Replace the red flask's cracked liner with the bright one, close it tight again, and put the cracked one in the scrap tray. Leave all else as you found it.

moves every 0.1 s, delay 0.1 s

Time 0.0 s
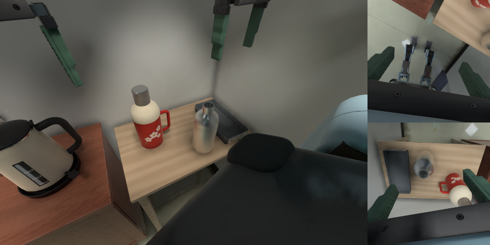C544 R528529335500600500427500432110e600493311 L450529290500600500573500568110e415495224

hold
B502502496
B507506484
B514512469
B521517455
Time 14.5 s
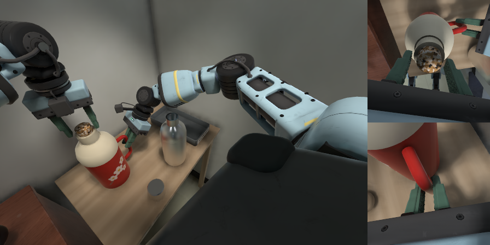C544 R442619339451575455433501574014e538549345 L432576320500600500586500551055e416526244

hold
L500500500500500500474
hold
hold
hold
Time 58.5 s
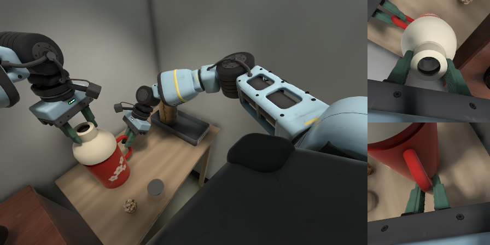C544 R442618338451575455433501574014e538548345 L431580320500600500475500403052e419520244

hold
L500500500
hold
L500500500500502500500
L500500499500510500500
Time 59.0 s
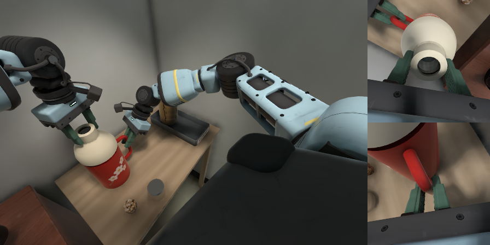C544 R442618338451575455433501574014e538548345 L431581320500600500475500403052e419520244

L500501499500519500500
L500501499500524500500
L500501499500529500500
L500501499500540500500
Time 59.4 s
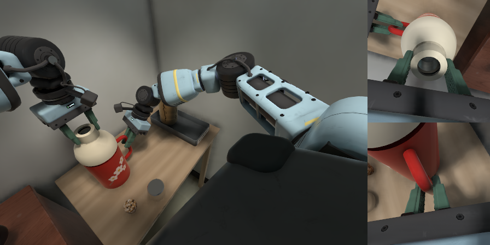C544 R442618338451575455433500574014e538548345 L431581320500600500448500415052e418521244

L500501499500550500500
L500501499500554500500
L500501499499556500500
L500501500499556500500
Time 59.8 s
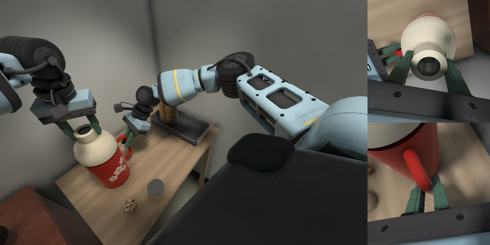C544 R442618338451575455433500574014e538548345 L431581320500600500404500472052e417524244

L499501499499556500500
L499501499500555500500e497503498
L499501499500555500500
L499501499499556500500
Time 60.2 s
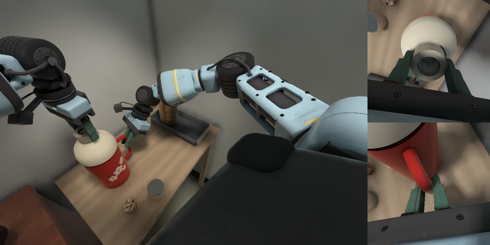C544 R442618338451575455433500574014e538548345 L431581320500600501415500553052e416526244

L499501499499555500500
L499501499500555500500
L499501499500556500500
L499501499499555500500
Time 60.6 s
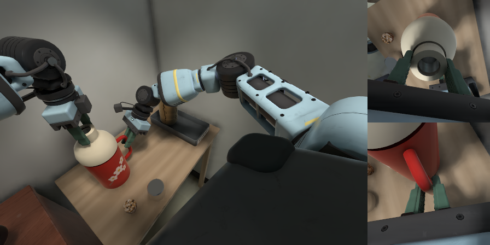C544 R442618338451575455433501574014e538548345 L432581320500600501482499598052e415528244

L499501500499555500500
L499501500499556500500e501500500
L499501500500556500500
L499501500500555500500
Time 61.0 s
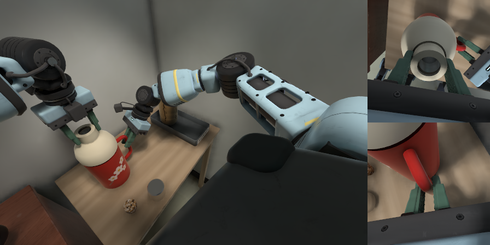C544 R442618338451575455433501574014e538548345 L431582320500600500562500579052e415530244

L499501500499553500500
R500500500501500500500 L499501500500543500500
L499501500500532500514
L500501500500517501500
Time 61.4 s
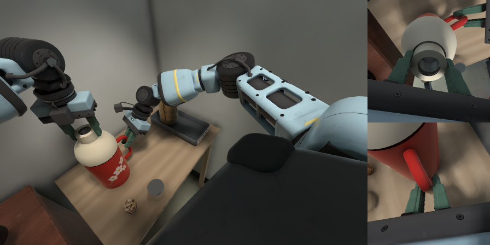C544 R442618338451575455433501574014e538548345 L431582320500600500598500519052e414531244

L500500500
L500499500500498500500
L500499500500494500500
L501500500500489500500
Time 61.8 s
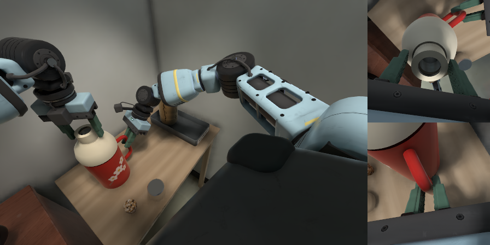C544 R442618338451575455433501574014e538548345 L431582320500600500599500513066e414531244

L501500500500481500500
L500500500500466500500
L500500500500453500500
L500500500500447500500
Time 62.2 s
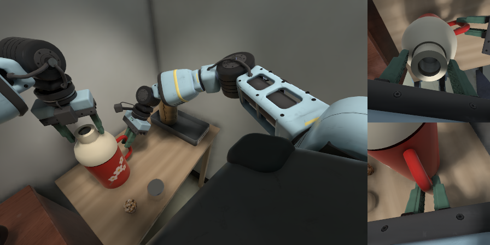C544 R442618338451575455433501574014e538548345 L431582320499600500586500550066e415531244

L500500500500445500500
L500500500500445500500e501494499
L500500500501445500500
L500499500501445500500
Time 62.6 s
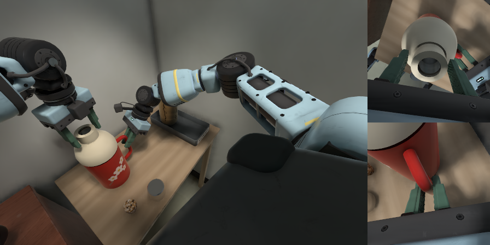C544 R442618338451575455433501574014e538548345 L431582320500600500521500598066e415529244

L500500500500445500500
L500500500500445500500
L500500500500445500500
L500500500500445500500
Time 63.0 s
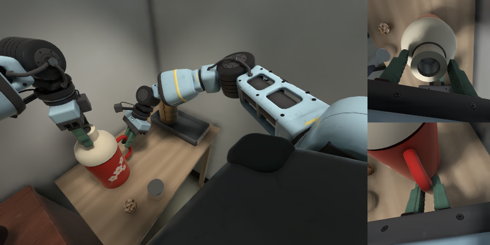C544 R442618338451575455433501574014e538548345 L431582320500600500442500581066e416528244

L500500500500445500500e502493498
L500500500500445500500
L500500500500445500500
L500500500500445500500
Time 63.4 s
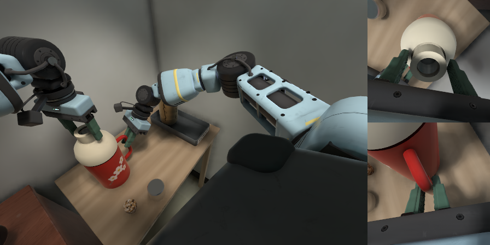C544 R442618338451575455433501574014e538548345 L431581320500600500401500511066e416525244

L500500500500445500500
L500500500500445501500
L500499500500446501500
L500500499500445500500e503491499
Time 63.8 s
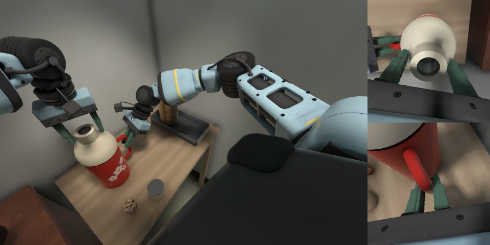C544 R442618338451575455433501574014e538548345 L431581320500600500425500434066e417523244

L500500499500449500473
L500500500500469500500
L500501500500491500500
L499500500500502500500
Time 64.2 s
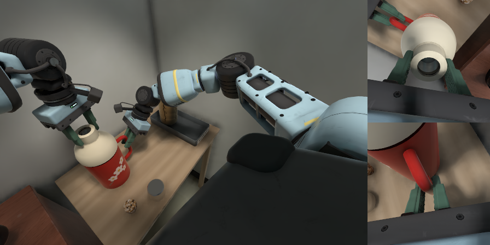C544 R442619338451575455433501574014e538548345 L431582320500600500474500403052e418521244

L499500500500506500500
L500501500500511500500
L500501500500519500500
L499501500500534500500
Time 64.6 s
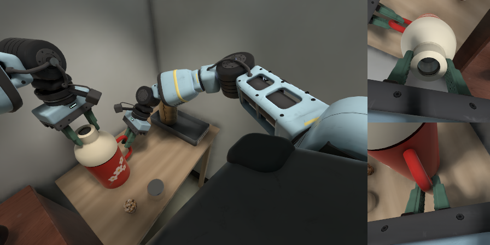C544 R442619338451575455433501574014e538548345 L431582320500600500462500408052e418521244

L499501499500547500500
L499501499500554500500
L500501500500555500500
R500500501 L500501500500555500500
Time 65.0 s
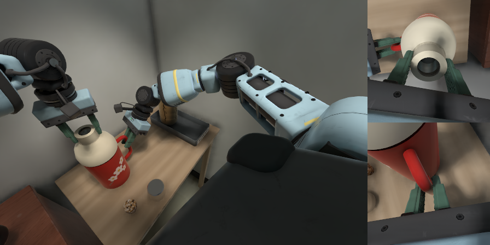C544 R442619338451575455433501574014e538548345 L431582320500600500411500455052e417524244

L500501500500554500500
L500501500500555500500
L500501500500556500500e499502500
L500501500500555500500
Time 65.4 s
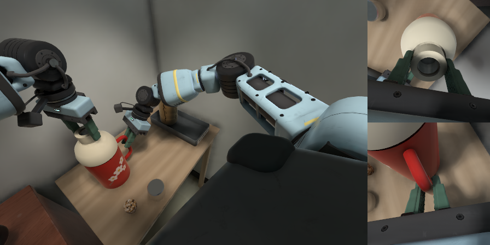C544 R442619338451575455433501574014e538548345 L431582320500600500407499536052e416527244

L500501500500555500500
L500501500499555500500
L500501499499555500500
L500501499499555500500
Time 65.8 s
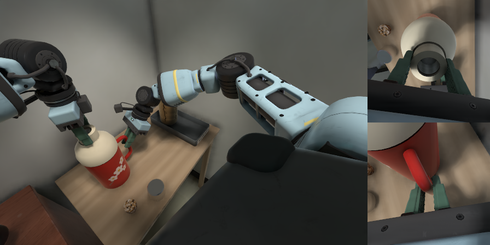C544 R442619338451575455433501574014e538548345 L431582320500600501463499593052e415528244

L500501499499555500500
L500501499499555500500
L500501499499556500500
L500501499499555500500
